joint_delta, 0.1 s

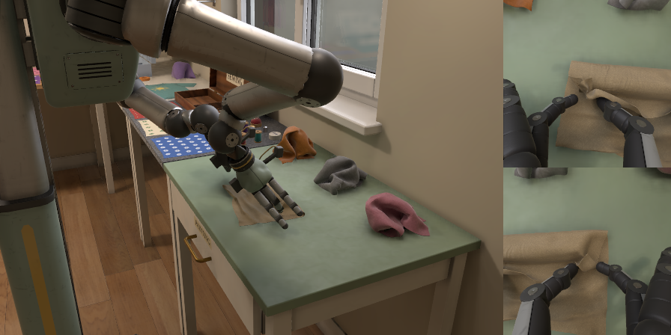R joints 70 20 -114 114 -74 -61 -83, 438 -81 790, 53 -2 -85, -1 -100 2, 25, tips 0 -23 145, 23 101 131, 0 21 147, -23 102 130. L joints 21 33 -77 116 35 -83 133, 442 84 788, 53 3 -85, 0 -100 -4, 26, tips 0 23 145, 23 -100 132, 0 -21 147, -23 -101 131. Torso joints 772. Base. Camera -33 -996 1327, 38 84 -39, 91 -41 -1

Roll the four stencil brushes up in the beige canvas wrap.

R507492495512474503537499t500500500i500502498m500500500r500500501 L511509483515507492508500t500500500i500497497m500500500r500498498 B500500500
